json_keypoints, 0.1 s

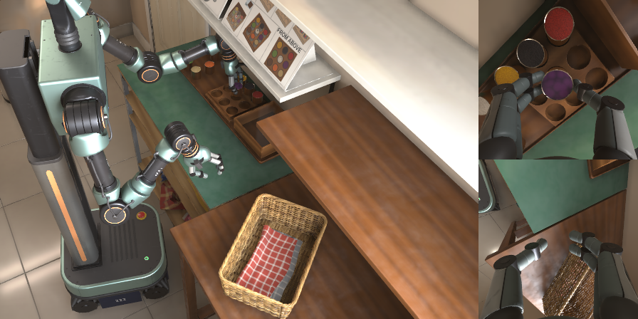R 428 -248 173, 43 7 -90, 90 0 43, 33, tips 0 -26 145, 12 25 147, -12 25 146. L 629 252 86, 20 -10 -98, -44 -90 0, 38, tips 0 28 145, 12 -28 147, -12 -28 146. Base. Camera 247 -1308 1484, 16 63 -76, 97 -22 3
{"right": {"points": [376.8, -256.5, 280.8, 403.7, -248.2, 161.1, 452.0, -248.4, 183.9], "thumb": [0.0, -25.9, 145.4], "index": [11.5, 24.7, 146.6], "middle": [-11.5, 24.5, 146.3]}, "left": {"points": [605.9, 264.2, 203.0, 616.8, 226.1, 86.1, 642.2, 278.7, 85.8], "thumb": [0.0, 27.7, 145.2], "index": [11.5, -28.1, 146.7], "middle": [-11.5, -27.6, 146.2]}, "base": [0.0, 0.0, 0.000]}

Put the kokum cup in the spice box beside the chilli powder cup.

{"right": {"points": [376.7, -256.3, 280.8, 403.7, -248.0, 161.1, 452.0, -248.2, 184.0], "thumb": [0.0, -26.0, 145.4], "index": [11.5, 24.8, 146.5], "middle": [-11.5, 24.6, 146.3]}, "left": {"points": [612.9, 241.2, 203.3, 628.1, 209.5, 86.5, 646.9, 248.9, 86.4], "thumb": [0.0, 15.0, 141.9], "index": [11.5, -18.1, 143.7], "middle": [-11.5, -18.9, 143.8]}, "base": [0.0, -0.1, 0.000]}
